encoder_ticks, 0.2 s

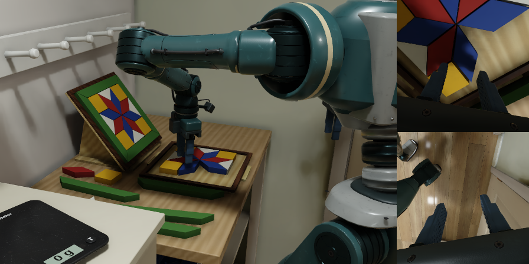R joints 20 53 -37 135 57 -105 -4, 301 -229 109, 0 1 -100, 88 -47 0, 52. L joints 85 41 -113 97 83 -65 -38, 453 201 56, 0 0 -100, -99 11 0, 45. Torso joints 389. Base. Camera -565 813 567, 79 -51 -35, -53 -85 4
2280,2653,1627,3580,2701,849,2007,52,3017,2517,762,3152,2987,1313,1613,45,389,0,0,2048

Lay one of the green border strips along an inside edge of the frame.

2278,2654,1625,3578,2698,853,2005,52,3049,2610,748,3163,3011,1311,1411,45,391,0,0,2048
